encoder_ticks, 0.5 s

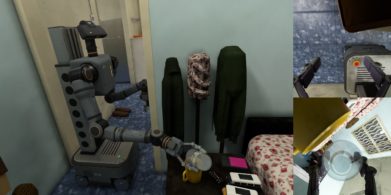R joints 11 15 78 -72 -32 129, 663 -450 565, 82 -57 -4, 45 60 66, 65. L joints -16 0 131 0 -115 0, 322 217 470, 0 0 -100, 0 -100 0, 106. Torso joints 363. Camera 583 -977 1060, -19 91 -37, 98 17 -10
2174,2218,2933,1225,1684,3521,65,1863,2048,3536,2048,744,2048,106,363

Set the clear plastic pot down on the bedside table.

2226,2262,3068,1808,1447,3212,48,1863,2048,3536,2048,744,2048,106,363
